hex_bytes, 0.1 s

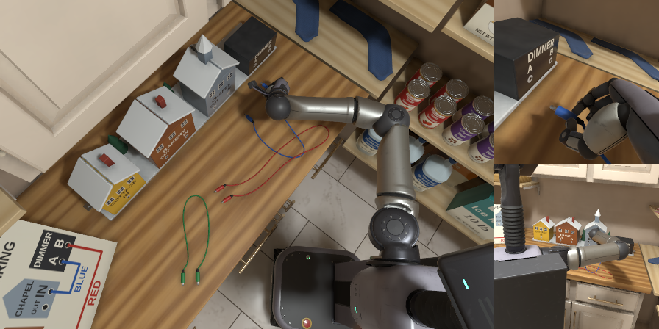R 110 927 577, -39 84 38, 69 0 73, 2, tips 15 28 90, 15 47 92, 6 38 53, -8 36 47. Base. Camera 989, 4 95 32, 100 -5 0

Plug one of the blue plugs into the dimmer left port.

82388D8867E08157DCFFF800800800800800800800800800800800800800800800
